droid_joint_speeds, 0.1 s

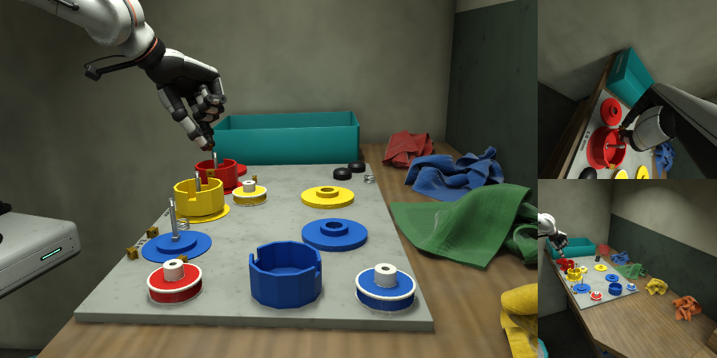R joints -37 -12 128 29 36 -99, 416 349 911, 39 2 -92, -3 100 1, 0, tips 21 52 177, 23 78 178, 9 64 92, -15 60 82, -31 59 74. Torso joints 355. Base. Camera 898 -397 1095, -40 87 -30, 92 40 -5

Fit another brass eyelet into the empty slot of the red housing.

[0.30, 0.48, -0.47, 0.11, 0.94, -1.14, 1.00, 0.000, 0.000, 0.000, 0.000, 0.000, 0.000, 0.000, 0.000, 0.000, 0.000, 0.000, 0.000, 0.000, 0.000, 0.000, 0.000, 0.000, 0.000, 0.00]
